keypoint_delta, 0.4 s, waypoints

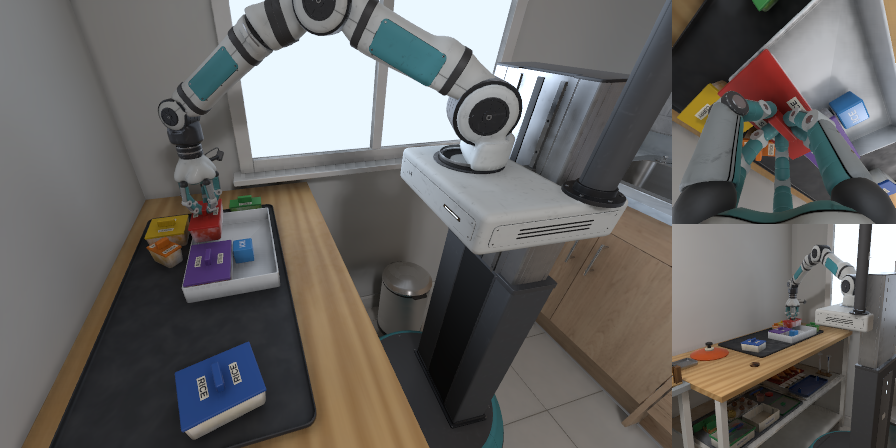R -359 426 727, 1 100 -2, 25 -3 -97, 25, tips 0 -28 145, 10 -3 147, 11 12 144, -13 12 144, -13 -4 146. Base. Camera 1428, 0 55 84, 100 -1 0

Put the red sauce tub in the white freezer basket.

R499526500503501485496501514t500507497i473498482m484498494r518499493l524497485 B500500500
